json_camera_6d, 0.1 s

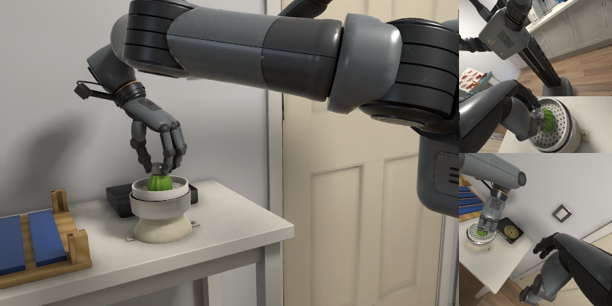R 110 -158 815, 4 97 22, -57 -16 81, 75, tips 16 1 124, 28 92 125, 6 92 124, -13 40 66. L -142 26 840, 4 98 22, -92 -5 39, 20, tips 20 -31 122, 25 -68 125, 6 -67 124, -14 -62 121. Base. Camera 344, -4 -97 -22
{"right": {"position": [0.110, -0.158, 0.815], "rotation": [-0.822, 0.159, -0.546, -0.567, -0.159, 0.808], "gripper": 0.075, "thumb": [0.016, 0.001, 0.124], "index": [0.028, 0.092, 0.125], "middle": [0.006, 0.092, 0.124], "ring": [-0.013, 0.040, 0.066]}, "left": {"position": [-0.142, 0.026, 0.840], "rotation": [-0.387, 0.214, -0.897, -0.921, -0.050, 0.385], "gripper": 0.020, "thumb": [0.020, -0.031, 0.122], "index": [0.025, -0.068, 0.125], "middle": [0.006, -0.067, 0.124], "ring": [-0.014, -0.062, 0.121]}, "base": [0.000, 0.000, 0.000]}

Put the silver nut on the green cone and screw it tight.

{"right": {"position": [0.110, -0.158, 0.815], "rotation": [-0.822, 0.158, -0.547, -0.567, -0.158, 0.808], "gripper": 0.075, "thumb": [0.017, 0.002, 0.124], "index": [0.028, 0.093, 0.125], "middle": [0.006, 0.092, 0.124], "ring": [-0.013, 0.040, 0.067]}, "left": {"position": [-0.140, 0.025, 0.843], "rotation": [-0.524, 0.202, -0.828, -0.851, -0.083, 0.518], "gripper": 0.022, "thumb": [0.019, -0.030, 0.122], "index": [0.025, -0.068, 0.124], "middle": [0.006, -0.069, 0.124], "ring": [-0.014, -0.065, 0.121]}, "base": [0.000, 0.000, 0.000]}
